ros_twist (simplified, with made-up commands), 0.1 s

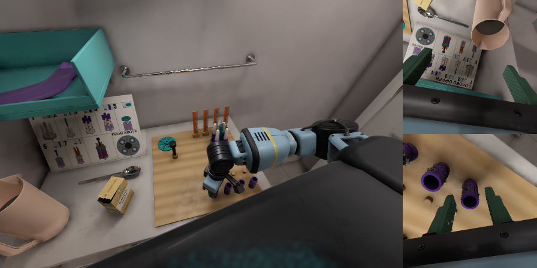R 325 -180 67, 1 0 -100, -59 81 -1, 46. L 355 348 431, 42 0 -91, 0 100 0, 110. Base. Camera 90 -30 642, 65 -26 -71, -37 -93 0

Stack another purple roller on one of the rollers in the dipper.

right_twist: {linear: {x: 0.000, y: 0.000, z: 0.000}, angular: {x: 0.00, y: 0.00, z: 0.00}}
right_gripper: {position: 0.022}
left_twist: {linear: {x: 0.000, y: 0.000, z: 0.000}, angular: {x: 0.00, y: 0.00, z: 0.00}}
left_gripper: {position: 0.110}
cmd_vel: {linear: {x: 0.000, y: 0.000}, angular: {z: 0.00}}
